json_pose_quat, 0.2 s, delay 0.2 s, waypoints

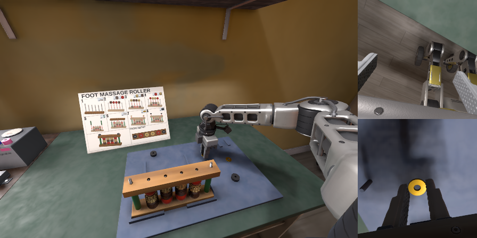R 447 -356 775, 0 -1 -100, -97 26 0, 25. L 289 281 1016, 0 0 -100, 0 -100 0, 110. Base. Camera 119 -43 1216, 76 -41 -51, -48 -88 0
{"right": {"position": [0.447, -0.356, 0.775], "rotation": [0.002, 0.608, -0.794, 0.003], "gripper": 0.025}, "left": {"position": [0.289, 0.281, 1.016], "rotation": [0.000, 1.000, 0.000, 0.000], "gripper": 0.110}, "base": [0.000, 0.000, 0.000]}

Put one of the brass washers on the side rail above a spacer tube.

{"right": {"position": [0.430, -0.286, 0.834], "rotation": [0.009, 0.608, -0.794, 0.005], "gripper": 0.019}, "base": [0.000, 0.000, -0.001]}
